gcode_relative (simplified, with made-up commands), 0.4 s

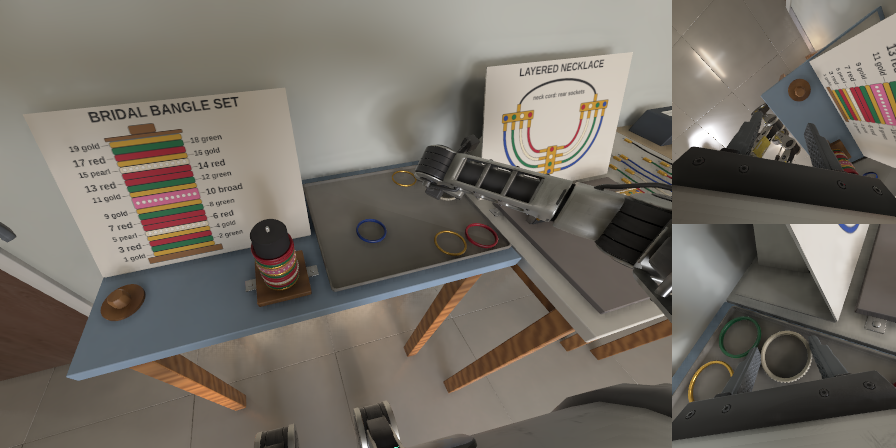R 563 -398 21, 43 -56 -71, -80 -60 0, 67. L 357 354 227, 0 0 -100, 70 -71 0, 60. Base. Head -11 48. Camera 117 -16 453, 65 -13 -75, -20 -98 0

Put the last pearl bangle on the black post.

T1 G91 G1 X-10.8 Y25.3 Z48.4 A0.0 B-0.1 C2.9 S61.9
